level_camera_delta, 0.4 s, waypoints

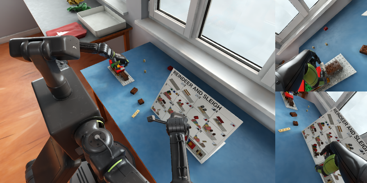R 152 730 395, 1 100 0, 36 0 93, 22, tips 15 21 124, 15 72 125, 6 43 74, -10 40 66, -21 39 60. L -131 794 917, 1 100 1, -84 1 -54, 16, tips 17 -25 107, 17 -67 108, 7 -45 65, -10 -43 58, -22 -41 52. Base. Camera 875, -2 75 66, 100 2 0

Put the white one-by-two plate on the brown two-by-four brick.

R500500500500500500501t500501500i500499500m499500500r500500500l501500499 L498525500500500500485t500497498i501506498m500500500r500500500l501500500 B500500500
